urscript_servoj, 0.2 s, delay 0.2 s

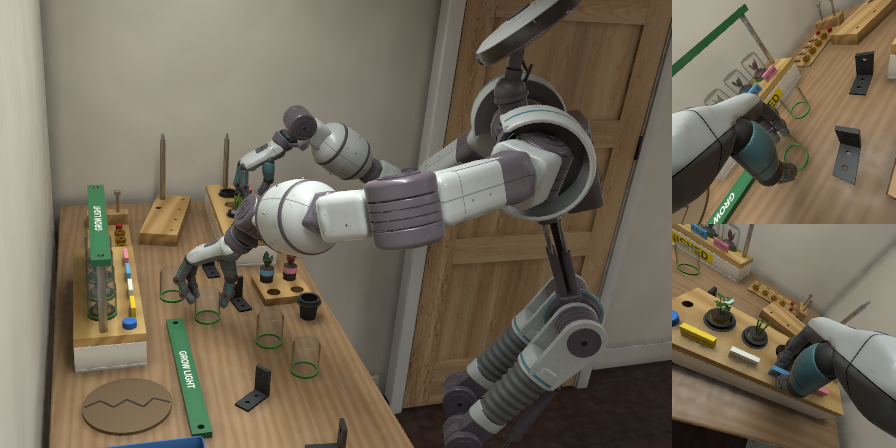R joints 53 33 -19 109 41 -85 10, 745 -225 959, 2 3 -100, 94 33 3, 5, tips 21 45 153, 34 69 155, 10 72 155. L joints 122 61 -121 111 49 -44 65, 723 295 917, 1 0 -100, -99 10 -1, 50, tips 21 -23 153, 34 -94 154, 9 -94 154. Torso joints 482. Base. Camera 326 1684 1732, 8 -92 -39, -99 -13 9
servoj([0.9337, 0.5801, -0.3239, 1.8981, 0.7094, -1.4815, 0.1761]) # right
rq_move(243) # right
set_thumb([0.021, 0.045, 0.153]) # right
set_index([0.034, 0.069, 0.155]) # right
set_middle([0.010, 0.072, 0.155]) # right
servoj([2.1348, 1.0618, -2.1151, 1.9372, 0.8618, -0.7757, 1.1391]) # left
rq_move(147) # left
set_thumb([0.021, -0.023, 0.153]) # left
set_index([0.034, -0.094, 0.154]) # left
set_middle([0.009, -0.094, 0.154]) # left
set_torso([0.482])
set_base([0.000, 0.000, 0.0000])

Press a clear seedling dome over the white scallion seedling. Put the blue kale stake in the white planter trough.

rq_move(212) # right
set_thumb([0.021, 0.037, 0.153]) # right
set_index([0.034, 0.078, 0.155]) # right
set_middle([0.010, 0.078, 0.155]) # right
rq_move(178) # left
set_thumb([0.022, -0.032, 0.152]) # left
set_index([0.033, -0.089, 0.154]) # left
set_middle([0.009, -0.089, 0.154]) # left
set_base([0.000, 0.000, 0.0001])
